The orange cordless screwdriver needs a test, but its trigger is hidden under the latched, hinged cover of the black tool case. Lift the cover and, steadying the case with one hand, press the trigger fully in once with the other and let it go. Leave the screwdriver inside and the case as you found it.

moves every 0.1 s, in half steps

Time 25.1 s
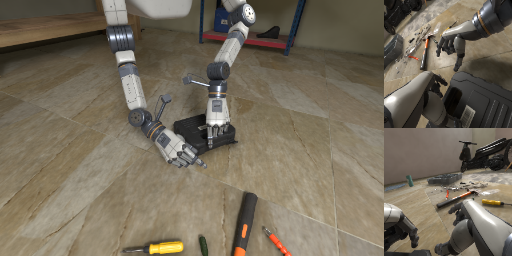C535 R507609365577564504524477406054t515500624i515594626m506544575r490540566l478539559e444536424 L518608394500599516502484599059t514505624i515406625m506456575r490460566l479461560e548524464

R500502503
R505508509 L503518510t501490501
R509510515
R511506511e502500501 Lt502489502
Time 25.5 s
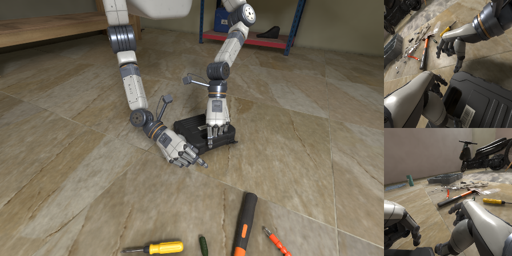C535 R508610367577564504524477406054t515500624i515594626m506544575r490540566l478539559e446536424 L518608395500599516502484599058t514504624i515406625m506456575r490460566l479461560e548524464

R513502510e497500500 Lt502488502
R511502509e499500502 Lt502487502
R513502510e503500502 Lt502486502
Rt502499501
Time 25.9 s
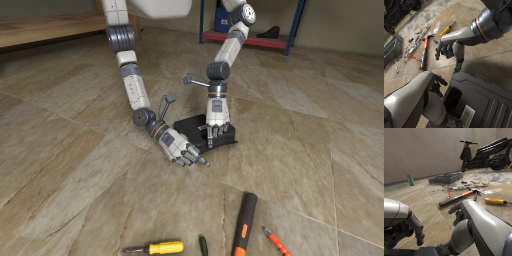C535 R510610368577564504525477406054t512500624i515594626m506544575r490540566l478539559e445536424 L518608394500599516502484599058t514505624i515406625m506456575r490460566l479461560e548524464

Rt504499501 Lt503485501
R511502506t505498501 Lt503484501
R514502501 Lt503483501
R517500498t506498500 Lt503483502
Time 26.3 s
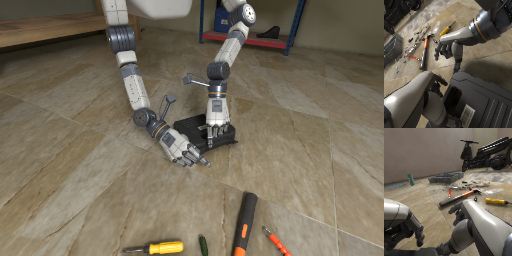C535 R510610367576565505525477406055t511499625i515594626m506544575r490540566l478539559e445536423 L518608395500599517502483599058t514504624i515406625m506456575r490460566l479461560e548524464

R519496495t507500500 Lt503482502
R524494489t508503501
R527490485t509504501 Lt504481501
R525488481t510507501
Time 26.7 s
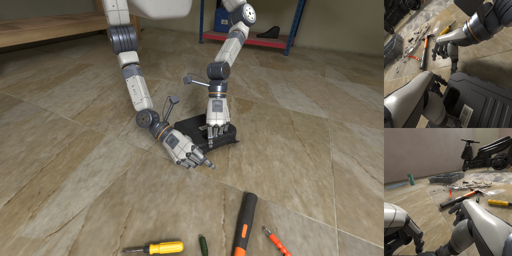C535 R514610365576565505526477406061t511493623i515594626m506544575r490540566l478539559e447536421 L519608395501599517503483599056t512503624i515406625m506456575r490460566l479461560e548524463

R525486479t510509501 Lt506481501
R523486477t511511502
R520488478t510512502 Lt508482502
Rt501504501 Li501502501
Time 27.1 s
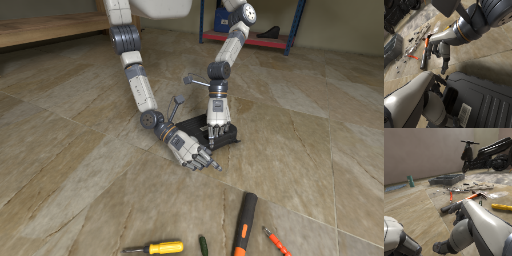C535 R517608361577564504525476406053t520501625i515594626m506544575r490540566l478539559e450535417 L519608395501599517502483599055t512501624i514405625m506456575r490460566l479461560e548524463

R501500498500502500500t495498500
Rt494496499 Lt509482502
R500502500t496497499 Lt509484501i501501500
Lt505492501i501505501m500500499l500500499
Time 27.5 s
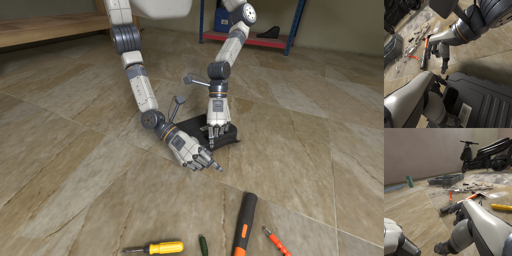C535 R518608361577564504524476406054t516500624i515594626m506544575r490540566l478539559e450535417 L519608395501599517503483599055t512501625i514405625m506456575r490460566l479461560e548524463

Lt503490501i501509501m500500497r500500497l500500498
R498500499t499492500i500508499 L497516510t503489501i501510501r500500498
R496494499t499488499i500512498 L498502509t503495502i501502501m500500499
R492484497 L501484506494498501500t503505501i501492500m500500501r500500501l500500501
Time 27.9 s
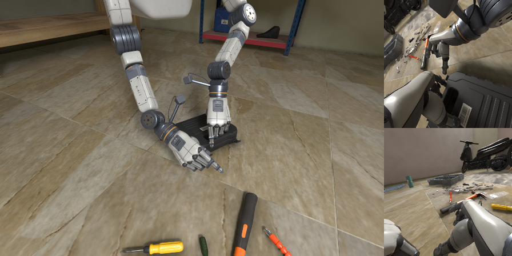C535 R518607360577564503524476406066t515492624i515602625m506544575r490540566l478539559e450535418 L519608395501599517502483599052t513500625i514408626m506456572r490460564l479461558e549524464

R489470494 L504456501495496503500t502512499i501490499m500500502r500500502l500500502
R485464493503500502500 L513440500497490508500t501512497i501488497
R481470505509500505500 L524458509500480513500i500494498e531482522
R481478518518502506500 L528480519505472517500
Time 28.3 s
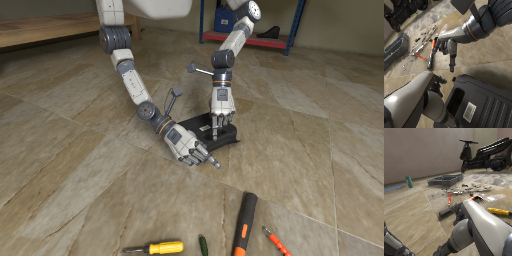C535 R515601359576565504524478405072t515488623i515606623m506544575r490540566l478539559e439536422 L521599395496599515497485599069t515511623i515397625m506456574r490460566l479461560e554521468

R482488526522502507500 L531490525507468521500t500501500
R482496529524502509500 L530494526507468521500
R481500531525504510500 L529494525507470521500
R480502532525504510500 L527494527507468521500
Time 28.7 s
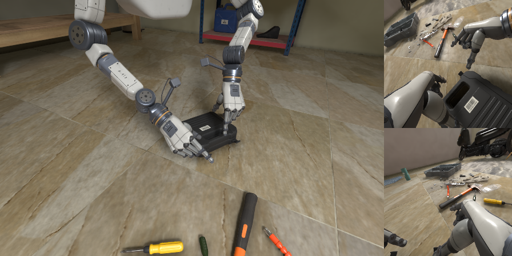C535 R511598365572568513523494403072t515488623i515606624m506544575r490540566l478539559e422532412 L527596401478596516477479595072t515512623i515394624m506456574r490460566l479461560e558519475

R478504531525502510500 L529494525506468518500
R479504530525502510500 L529494525506470518500
R479502530524502511500 L527494527507470521500
R478500531524502511500 L529494528507468521500
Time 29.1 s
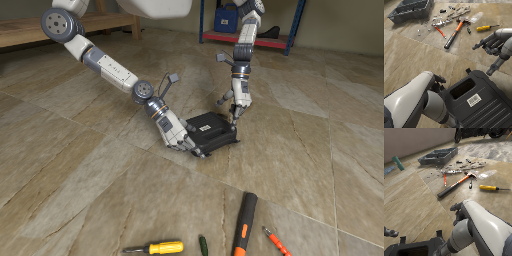C535 R507599372568569524520514403072t515488623i515606624m506544575r490540566l478539559e415524398 L532595406461591514460469586071t515512623i515394624m506456574r490460566l479461560e561517483

R479500530525502510500 L527494527507470521500
R481502528525502510500 L527496527507470521500
R481500528525504510500 L530496526505468519500
R483500528523504510500 L527498527506470518500
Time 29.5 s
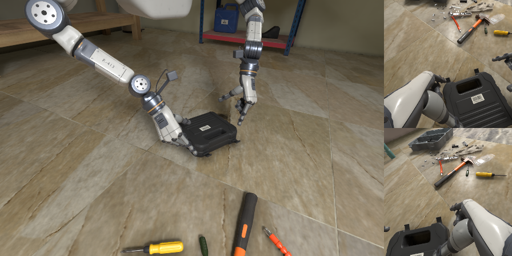C535 R502599380563568537515536408072t515488623i515606624m506544575r490540566l478539559e413518390 L538593413443582506445457571071t515512623i515394624m506456574r490460566l479461560e563515490

R485502526523502510500 L521500525506470518500
R484504523525502510500 L518504522507468521500
R487504520525502510500 L514508518507470521500e504494514
R491506518524502511500 L509512517507470521500
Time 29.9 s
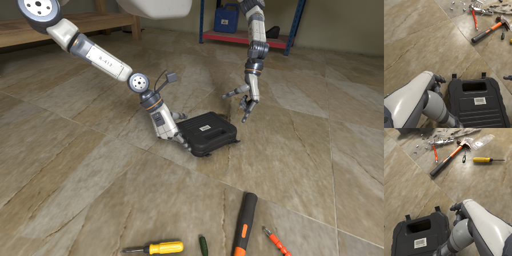C535 R498599385559565548510553416072t515488623i515606624m506544575r490540566l478539559e414514384 L542593417431572495437444555071t515512623i515394624m506456574r490460566l479461560e564513494

R492506517523502510500 L504516514506468518500
R494508513524504509500 L499520512506468518500
R494510511524504509500 L494524508505470519500
R497508510521502509500 L492528507505470519500
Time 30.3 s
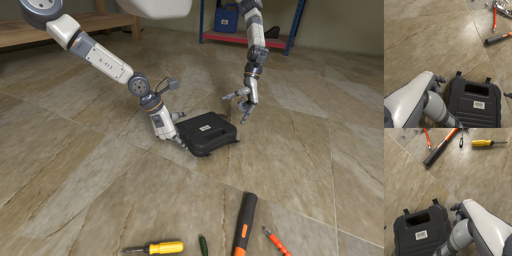C535 R497601389556559558505567426072t515488623i515606624m506544575r490540566l478539559e419510379 L541597419424563481435433537071t515512623i515394624m506456574r490460566l479461560e562515496

R498506506517502508500 L492524504505476517500
R499504504511502506500 L492518501504482511500
L494510501
L499504502502498501500
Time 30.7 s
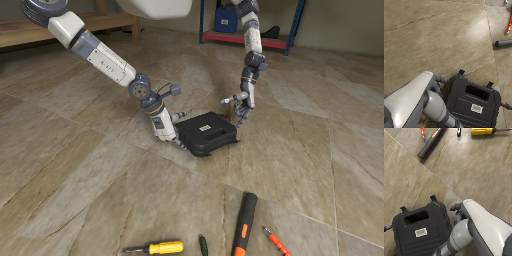C535 R497602390554557562501573432072t515488623i515606624m506544575r490540566l478539559e423508376 L540601419422556472437426526071t515512623i515394624m506456574r490460566l479461560e560517496

hold
hold
R509500505 L494500495
R517500508 L485500490
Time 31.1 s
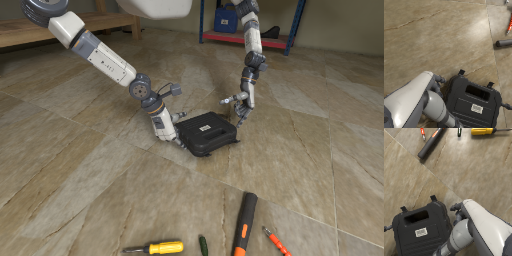C535 R497602390554557562501573432072t515488623i515606624m506544575r490540566l478539559e423509376 L540601419422556472438426525071t515512623i515394624m506456574r490460566l479461560e559518496

R521502512 L477500490
R520500510500502500500 L477500490500502500500
R520494500500500500500 L485494483
R521482483503498500500 L491482475500498503500
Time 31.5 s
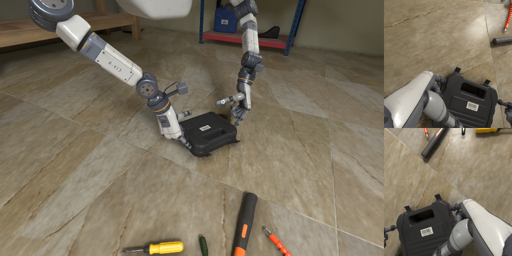C535 R501601392554557562500574432072t515488623i514607623m506544575r490540566l478539559e425510376 L535601417422557473437426525072t515512623i514393623m506456574r490460566l479461560e558519495

R521460463503494500500 L496460463499496504500i502501501
R519440454506492499500i503498501 L498440460501494506500i503503502
R508422468508490499500i504497502 L490424474501496508500i503505503
R491418495508492499500 L477418500503498510500i503507503
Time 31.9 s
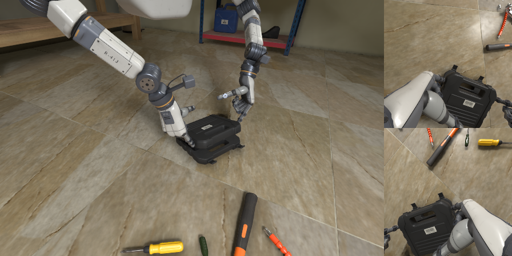C535 R503590385551555567502576435074t515488623i513609622m506544575r490540566l478539559e427501369 L535590411422555471438424521074t515512623i514390622m506456574r490460566l479461560e561517494

R473420525508494499500i504494503 L465418526503500510500i503508503e524466534
R463430547511494499500 L454430545501502511500i503509504e521462545
R455442564511496499500i503495502 L443444559503504512500i503509504
R450460573511496499500i503494502 L438462566503504512500i503510504
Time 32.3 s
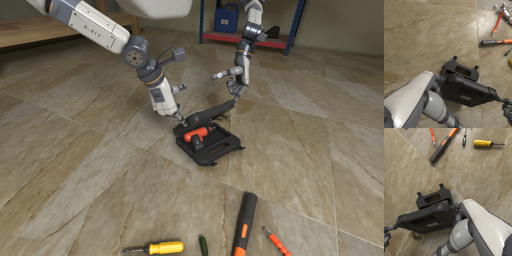C535 R497577391548552571503579439073t515488623i515608623m506544575r490540566l478539559e415492369 L529576418420552471442421519074t515512623i515390622m506456574r490460566l479461560e565509503

R443476582513496500500i502493503 L433478575503504512500i502511504
R442492587513496500500 L429494577502504514500i502510504
R443510588i501493502 L428512575
R446526588i501494502 L425528573i502506502
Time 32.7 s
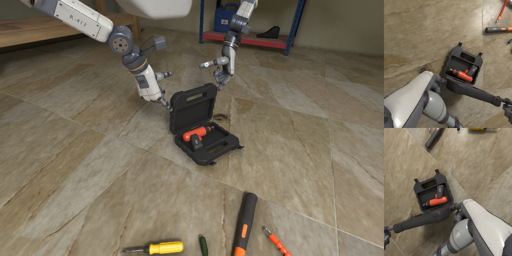C535 R484572406547549573503582443072t515488623i516605624m506544575r490540566l478539559e405490374 L518572434418550473445418517070t515512623i515397625m506456574r490460566l479461560e564503514

R454536581507498498500i501496501 L430538562
R463540570i501499501e494528518 L439542551i504501501
R476536550i503500500 L455538531i506500501
R486530537i503500500 L467530520i506500501
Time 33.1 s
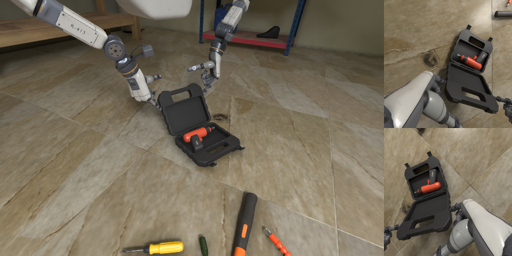C535 R473580419547549574502583444071t515488623i514604624m506544575r490540566l478539559e401495379 L507580448417549474446417516070t515512623i513397624m506456574r490460566l479461560e559504520

R493522528i504498501 L476520511i506502501
R495516522 L480514510i505504502
R500508516 L486508502
Ri504495502 L490500497498502503500
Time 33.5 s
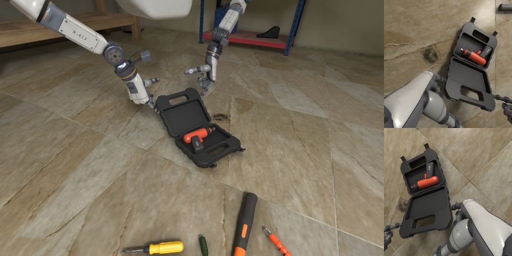C535 R470585423547548574502583444073t515488623i515608623m506544575r490540566l478539559e401497381 L504585452416548474447417517073t515512623i515392623m506456574r490460566l479461560e557506521

Ri503493502 L492498494i504507503
Ri503492503 Li504508503
Ri503490503
Ri503489504 L492496494i504508503
Ri503487504
Ri503486504 Li504509503
